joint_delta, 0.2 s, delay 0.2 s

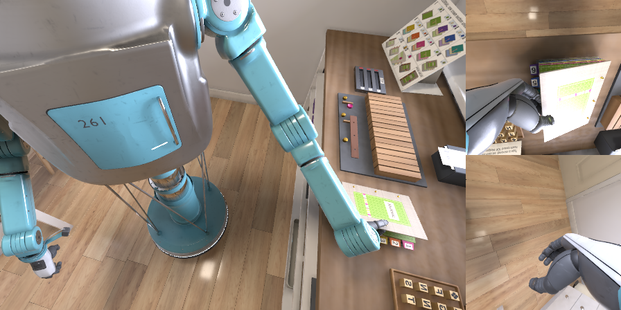R joints -22 18 7 79 2 -48 7, 145 -444 619, -51 -21 -84, 86 -24 -46, 40, tips 15 19 125, 21 74 125, 4 75 126. L joints 33 26 -18 53 -12 -75 -74, 465 566 832, -4 98 -19, -18 18 97, 13, tips 16 -33 124, 21 -62 125, 5 -61 126. Torso joints 382. Base. Camera 475 108 1464, -51 19 -84, 35 94 0

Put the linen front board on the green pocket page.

R499500500501500500500501t500499500i500500501m500500500 L559461481434480501509501t500500500i500500500m500500500 B500500500
